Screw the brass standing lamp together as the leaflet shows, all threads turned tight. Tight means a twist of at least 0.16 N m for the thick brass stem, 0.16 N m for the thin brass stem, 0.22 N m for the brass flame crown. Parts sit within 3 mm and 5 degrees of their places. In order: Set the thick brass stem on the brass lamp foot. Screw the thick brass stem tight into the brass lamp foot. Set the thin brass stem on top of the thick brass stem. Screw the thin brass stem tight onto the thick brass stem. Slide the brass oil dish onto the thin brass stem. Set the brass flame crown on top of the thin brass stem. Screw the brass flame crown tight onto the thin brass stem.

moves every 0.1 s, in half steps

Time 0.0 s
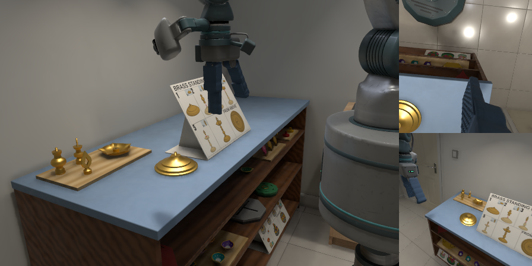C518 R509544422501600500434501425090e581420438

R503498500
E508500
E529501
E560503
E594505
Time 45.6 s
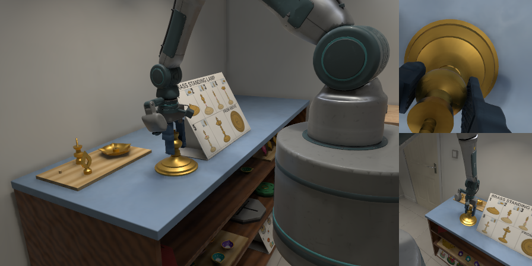C518 R473596498501600500447500415047e515453467

R485498517500616503500
R489498519500616503500
R493498521501614503500
R498498520501606502500
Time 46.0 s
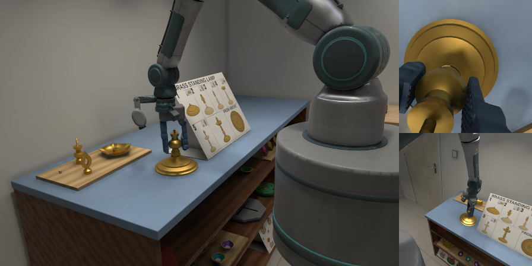C518 R471596503500600499400500491047e514455469

R503498516502592502500
R503498510500556502500
R500498502500522502500
hold
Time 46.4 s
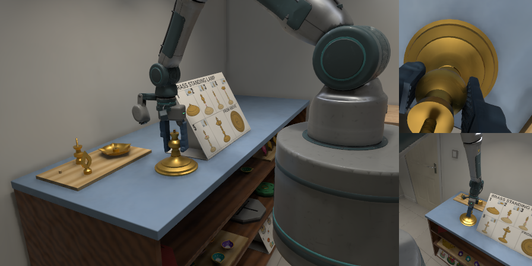C518 R471596505500600499406500534047e515455470

R499498498
R501498497500500500500
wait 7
R502498499500500500509
hold
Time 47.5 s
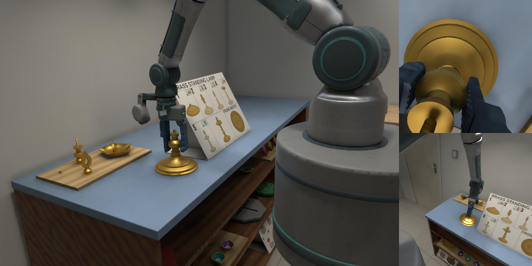C518 R471596505500600499406500534047e515455470

R499498498503496501500
R495498493503472501500
R493496487502442499500
R495498481500412500500
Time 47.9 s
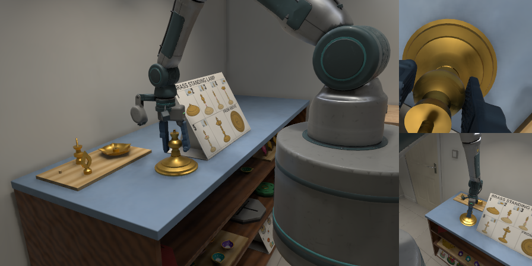C518 R470597504500600500401500515056e514455469

R498498474500394500500
R507498472500384500500
R512496474500382500500
R520498476500382500500
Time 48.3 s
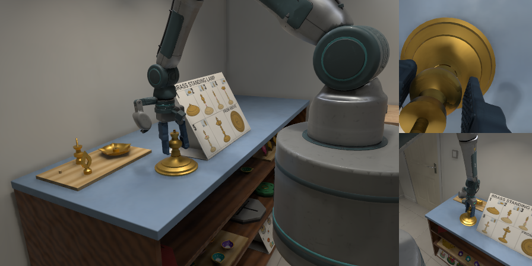C518 R471597499500600500420500440056e514453467

R524498481500382500500
R528498486502382499500
R530498492502382499500
R529498499500382500500
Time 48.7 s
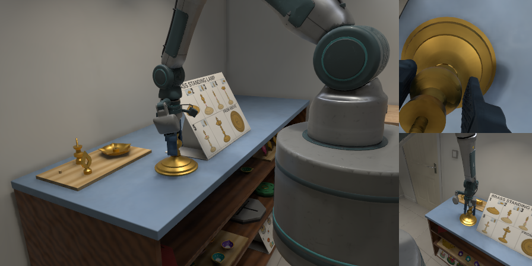C518 R476597496500600500491500400056e516451466

R530496503500382498500
R529496510500382498500
R526498515503382499500
R520498521500382500500
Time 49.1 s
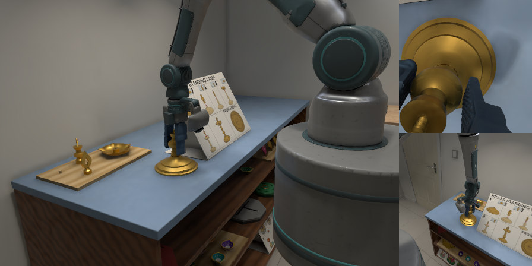C518 R481596497500600500560500420056e518450468

R516498523501382499500
R510498525502382499500
R504498524502384499500
R496496523502392500500
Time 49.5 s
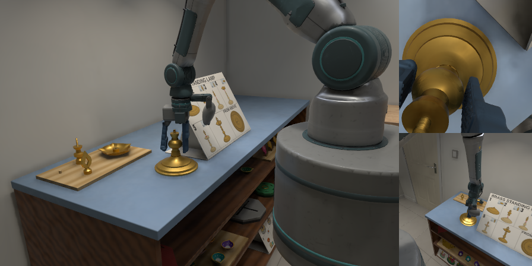C518 R483597502500600500600500492056e520451471

R494498518502406500500
R494498511500442500500
R499498504500478500500
hold
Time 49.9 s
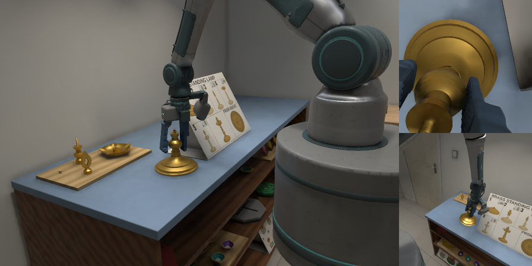C518 R482597506500600500589500545056e520452472

hold
R501498498500500500488
hold
hold
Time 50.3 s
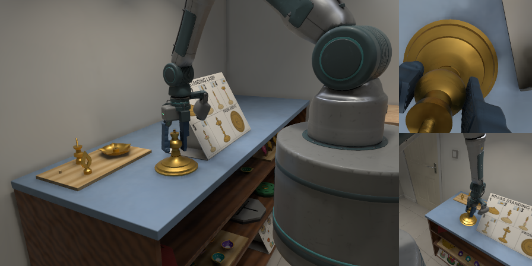C518 R482597506500600500589500545047e520452472

hold
R502498496500506500500
R504496491500534500496
R506496483500568500500
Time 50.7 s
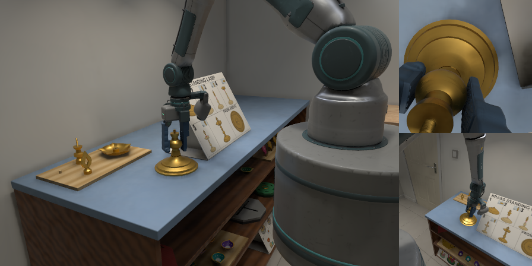C518 R482597505500600500593500537047e520451472

R504496478500594500500
R502496474500604500500
R497496474500608502500
R492496475498610502500
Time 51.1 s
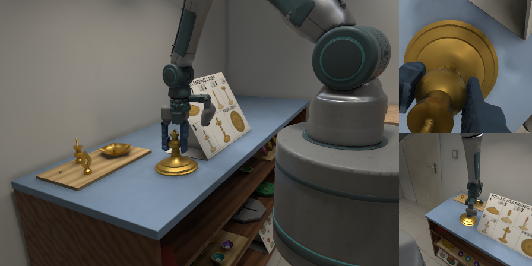C518 R482597501501600501594500467047e519450469

R488496477499610503500
R485496479499610503500
R481496482500610503500
R478496486498610503500
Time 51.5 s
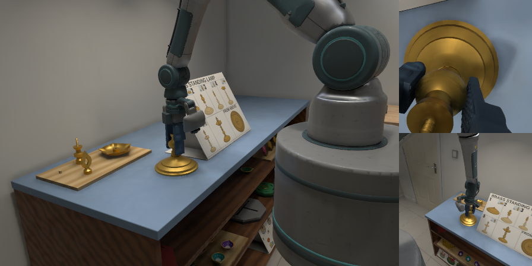C518 R479597498501600501543500410047e517450467

R477496492498610504500
R477496494500610502500
R478496501500610502500
R478496503500610502500
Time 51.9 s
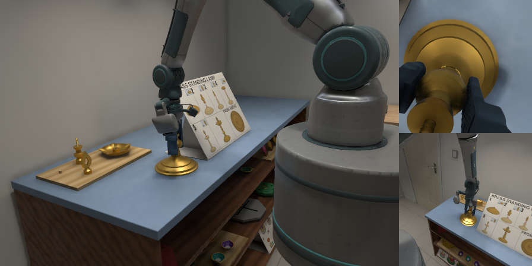C518 R475597497501600500476500403047e515452467

R480496509501610502500
R484496512501608502500
R488496514501594501500
R492496511500576503500
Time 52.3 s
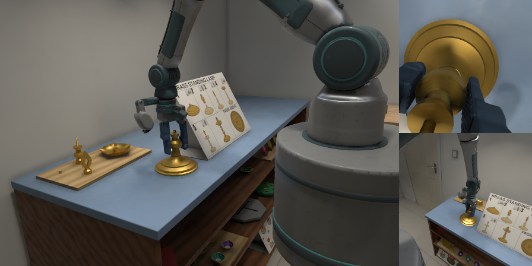C518 R472597500501600500415500447047e514454468

R495496509501560503500
R497496507502550501500
R498496506500546500500
R499496506500544500500
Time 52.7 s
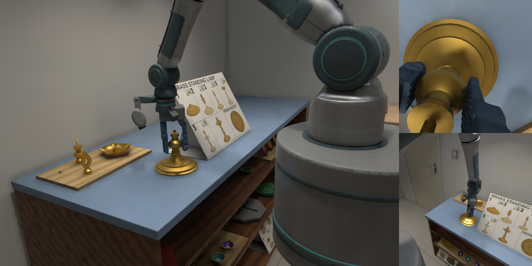C518 R471597502500600500401500489047e514455469

R499496506500544500500
R500496506500542500500
R500496504502528500500
hold
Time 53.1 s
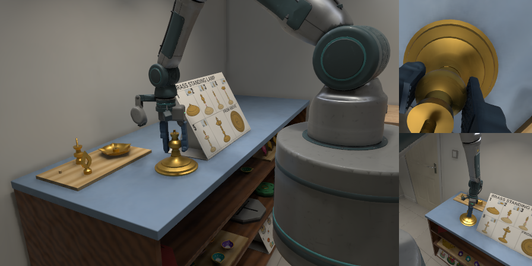C518 R471597504500600500401500515047e514455470

R500496498500504500500
hold
hold
R500496498502502500510
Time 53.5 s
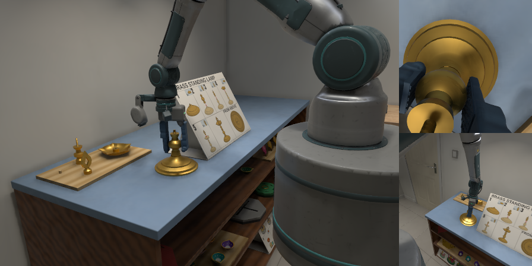C518 R471597504500600500401500516047e515455470

R500496498502504500500
R500498498500504500500
R502494500
R498474498500488500500
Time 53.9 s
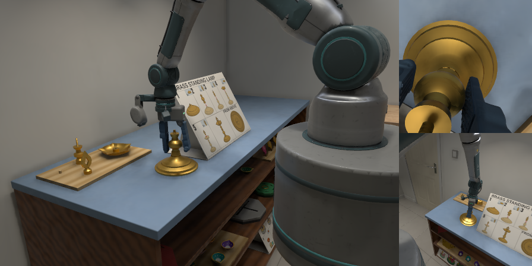C518 R470597504500600500402500518057e514455470

R493446495500470500500
R490414487500444500500
R482398482502426502500
R448412485508424506500
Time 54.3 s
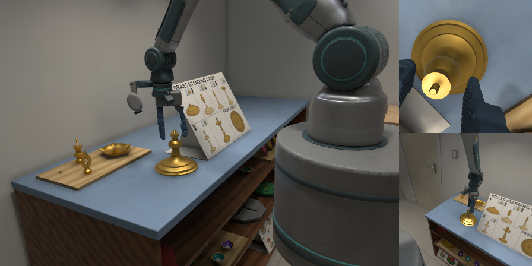C518 R469584502500600500400500491057e519446464

R413442489512432512500
R388472496514442515500
R382488500515450515500
R382496501516452516500
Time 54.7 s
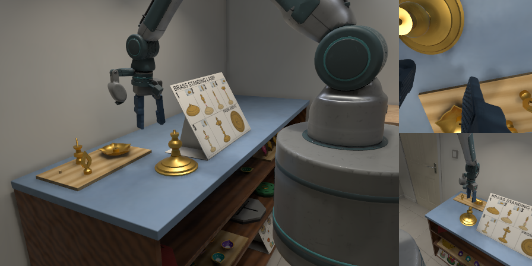C518 R447574501489599508418495443057e515447459

R382498501519454518497
R384506502522458521500
R381512504521462524494
R383522506524466527500
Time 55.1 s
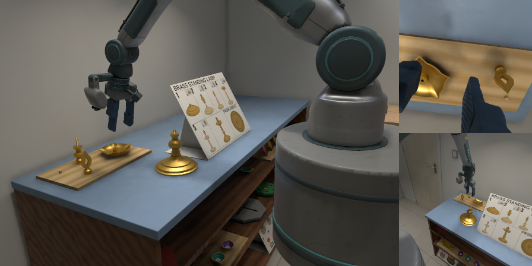C518 R423575501473595515440496420051e506454457

R388528508525470529497
R403530507523478528500
R418524507520484526500
R441516504513490520500
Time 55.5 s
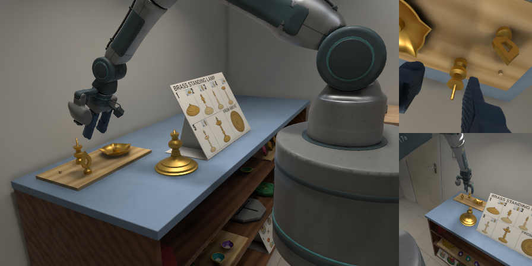C518 R402581502454586523456500410048e499465457

R464510504507496514500
R484504503504498509500
hold
hold
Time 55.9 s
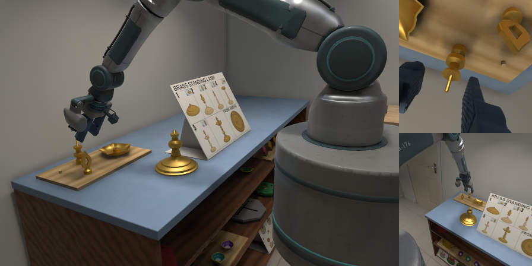C518 R397583503448582524458500409048e497469457

R502496499
R500500500
R491514504500502500500
R483532510
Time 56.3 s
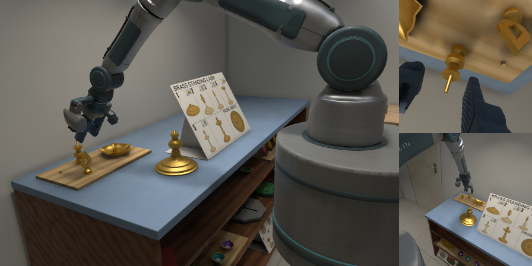C518 R396584503448582525458500409048e496470457

R474548515
R470554516498500501500
R474548515
R479538512
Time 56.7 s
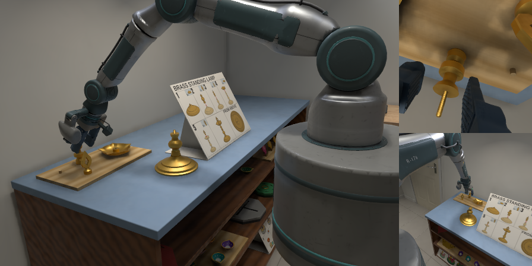C518 R389595506448582524457500410048e491483460

R483534510
R484532508
R486530507
R489522505
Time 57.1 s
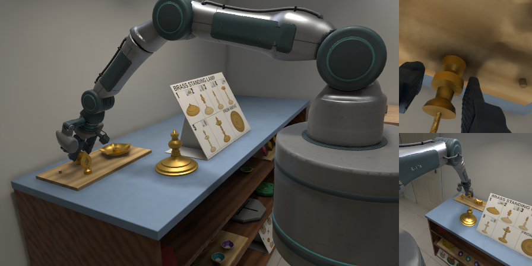C518 R385603508448582524457500410048e489492461

R495512504
hold
hold
hold
hold
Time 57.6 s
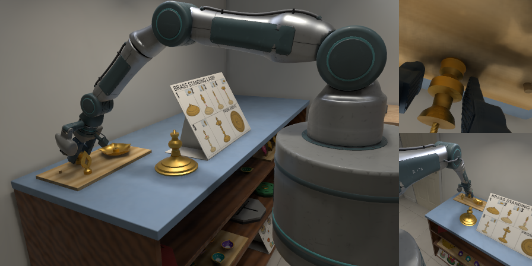C518 R384605509448582524457500410048e488495461

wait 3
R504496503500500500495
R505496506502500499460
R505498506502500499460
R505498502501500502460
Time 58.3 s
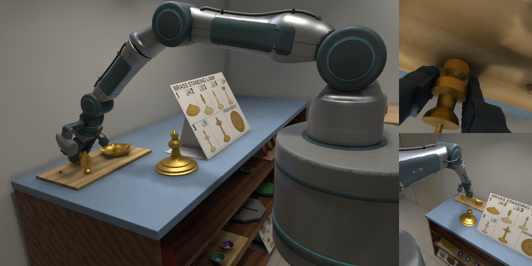C518 R385605509449582525457500410031e488495461

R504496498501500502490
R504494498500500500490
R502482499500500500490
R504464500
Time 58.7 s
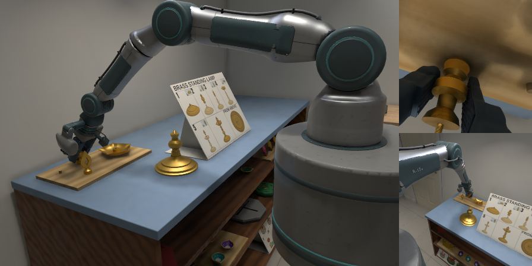C518 R384603509448582525457500409031e488495461

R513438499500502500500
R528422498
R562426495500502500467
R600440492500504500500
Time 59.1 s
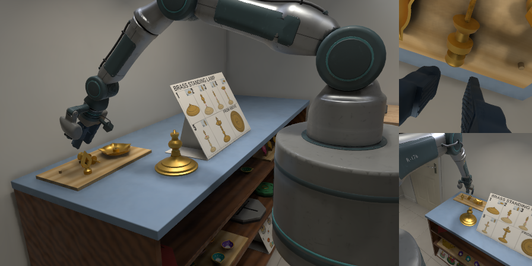C518 R393590509448581526456500410022e493480460

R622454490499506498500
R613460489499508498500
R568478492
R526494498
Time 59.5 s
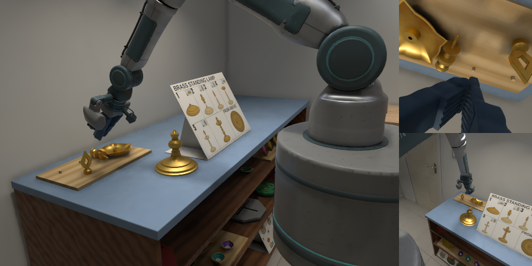C518 R411583507449581527453500412000e502462459

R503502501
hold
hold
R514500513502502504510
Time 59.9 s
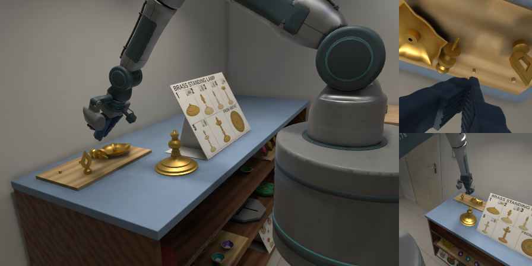C518 R411584507449582527453500412000e502462459

R523508531505506509519
R537514551508510514500
R545516560510512517528
R546514563512512516500
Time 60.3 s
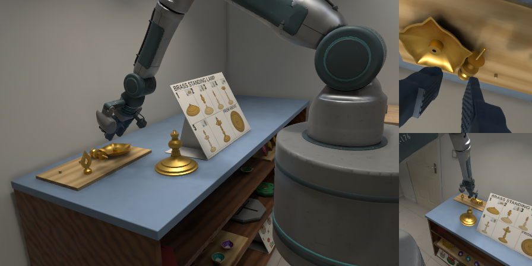C518 R418587518444575535447500415028e504463464

R540512553510510513504
R528506539506508510500
R519504526504504507500
R511500512
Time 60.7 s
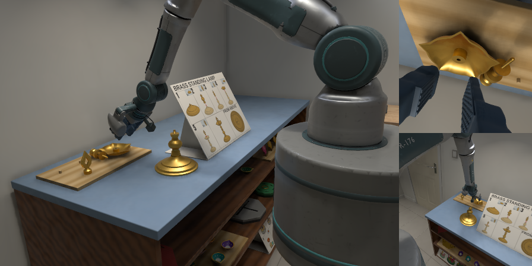C518 R423589525441570540443500418032e506465469

hold
hold
hold
R488516508
R474532518
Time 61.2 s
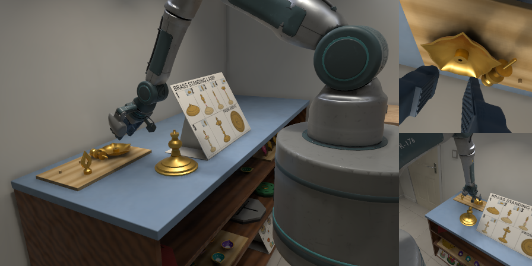C518 R423589525441570541443500418032e505467470

R467542523
R469538522501502502500
R475536517
R477534516
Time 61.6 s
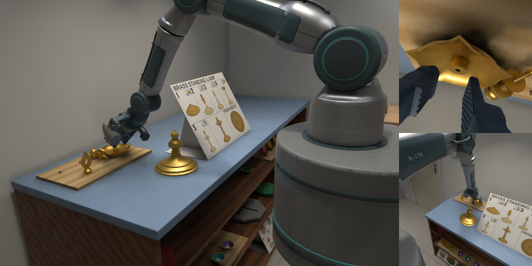C518 R415599530441569541443500418032e501477472

R479528515
R484522511
R492510506
R500502503
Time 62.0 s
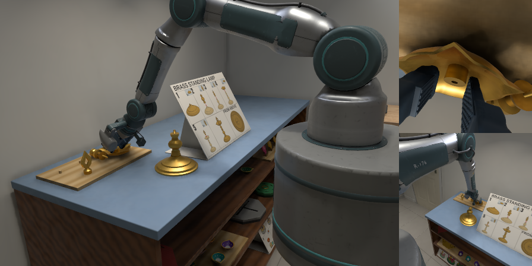C518 R411604533441569541443500418032e499484474

hold
hold
hold
R502496499500498500500
R501496502500498500468
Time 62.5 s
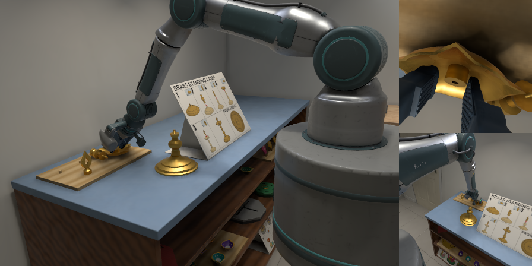C518 R411604533441569541443500418032e499484474

hold
hold
hold
hold
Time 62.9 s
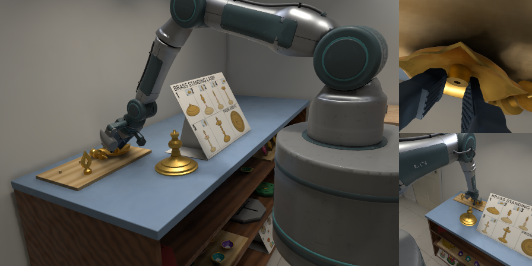C518 R411604534441569541443500418023e499485474

hold
R502494499
R502484499
R504470499
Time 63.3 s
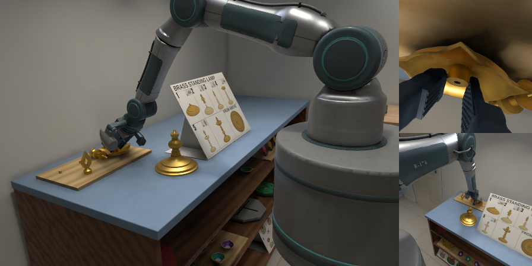C518 R411603533441569541443500418023e499484474

R516458506500502500500
R535456512500504500500
R559472525500508500500
R574492531500510500500
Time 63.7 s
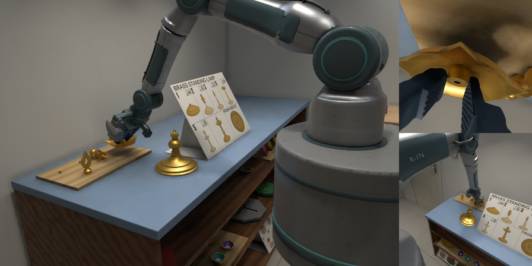C518 R420597537442570543440500420023e503477475

R563514528500508500500
R539526518500506500500
R518526506
R506518501
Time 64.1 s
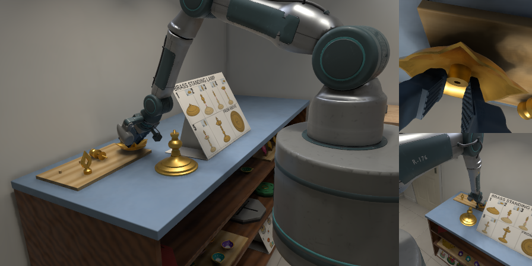C518 R427602540444570545437499422023e505478478

R502508499
R502506496
R503502497
hold
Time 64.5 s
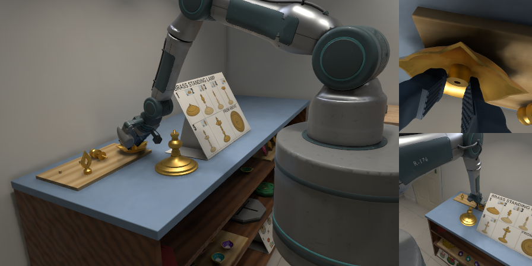C518 R427604540444570545437500422023e505480479

R502496499
hold
R502498499502500499510
R502498499502500499509
R502496499500500500500
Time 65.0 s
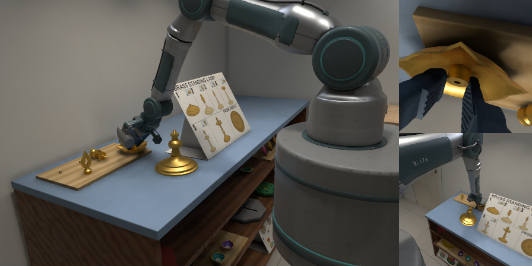C518 R426604540444570545437500422023e504480479

hold
R502498499
hold
R500494497
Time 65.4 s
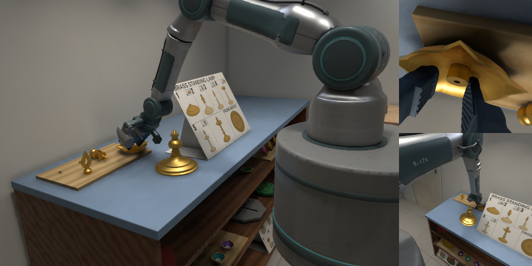C518 R426604540444570545437500422032e504480479

R500470497
R502438496
R502402496
R500380497498500501500
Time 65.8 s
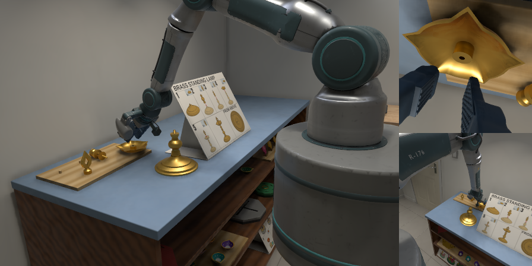C518 R426593540444569545437500422032e507471476

R495378491492506506500
R490392485483518514500
R487420485464542528500
R486442489446564542500
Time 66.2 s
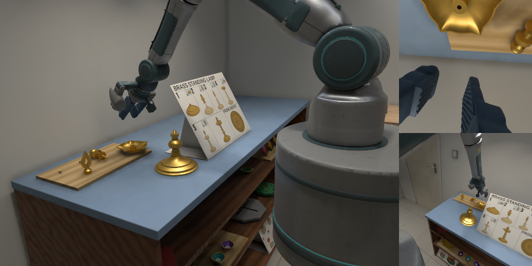C518 R425572537443569544428483433032e513457470

R481444479443566547500
R473436459446558546500
R467448444447554544500
R467480440445556544505
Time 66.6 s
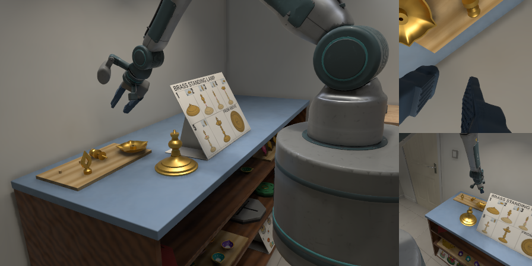C518 R420561531440568542421441483032e514451464

R471522450441566545500
R481550464438576547507
R491564475435582549500
R497562484433582551500
